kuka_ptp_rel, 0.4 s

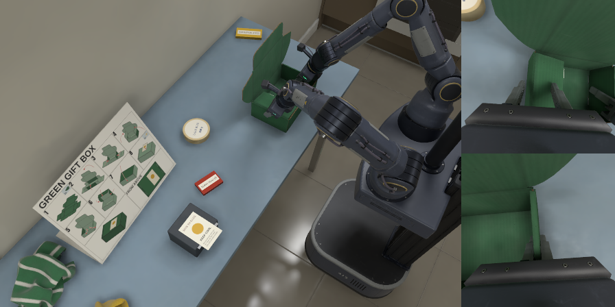R joints -27 47 -19 104 -51 14 58, 548 -103 29, 44 1 -90, 3 -100 0, 9. L joints 12 37 27 107 -68 28 65, 543 117 87, 45 -19 -87, 2 -97 22, 54. Torso joints 517. Base. Camera 138 986 1284, 30 -44 -85, -83 -56 0

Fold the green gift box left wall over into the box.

R: PTP_REL {A1 0.08, A2 -0.01, A3 0.13, A4 -0.05, A5 -0.03, A6 0.12, A7 -0.17}
R: GRIP(4.8)
L: PTP_REL {A1 -9.76, A2 4.71, A3 -6.98, A4 -1.31, A5 -9.71, A6 6.75, A7 9.81}
L: GRIP(40.2)
